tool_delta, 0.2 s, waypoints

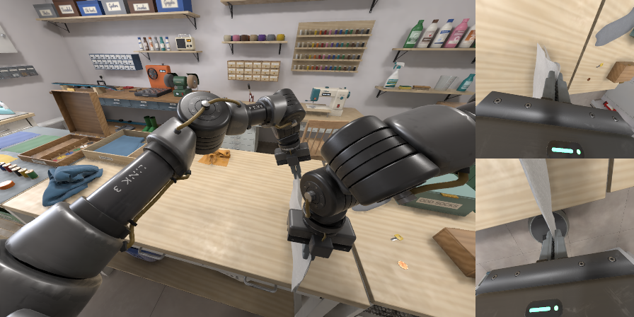R 164 390 177, 7 100 -2, 97 -7 -23, 3. L 224 391 453, 37 93 -9, 90 -38 -22, 3. Base. Camera 1450, 0 57 82, 100 0 0

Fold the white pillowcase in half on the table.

R498500499501500500497 L497501499500500500497 B500500501
